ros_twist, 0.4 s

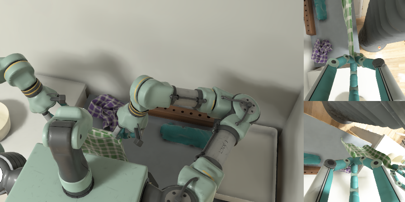R 325 5 260, -1 35 -94, 8 93 35, 0, tips 0 -9 143, 7 2 142, -7 3 142. L 324 211 260, 0 -40 -92, -93 -34 14, 0, tips 0 10 144, 7 0 142, -2 -4 141. Camera -302 -239 1205, 63 15 -76, 24 -97 0

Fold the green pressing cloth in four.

right_twist: {linear: {x: 0.019, y: 0.000, z: -0.049}, angular: {x: -0.01, y: 0.00, z: 0.00}}
right_gripper: {position: 0.014}
right_thumb: {thumb_x: 0.000, thumb_y: 0.000, thumb_z: 0.000}
right_index: {index_x: 0.000, index_y: 0.000, index_z: 0.000}
right_middle: {middle_x: 0.000, middle_y: 0.000, middle_z: 0.000}
left_twist: {linear: {x: 0.020, y: 0.000, z: -0.050}, angular: {x: 0.04, y: -0.01, z: -0.01}}
left_gripper: {position: 0.017}
left_thumb: {thumb_x: 0.000, thumb_y: 0.000, thumb_z: 0.000}
left_index: {index_x: 0.000, index_y: 0.000, index_z: 0.000}
left_middle: {middle_x: 0.000, middle_y: 0.000, middle_z: 0.000}
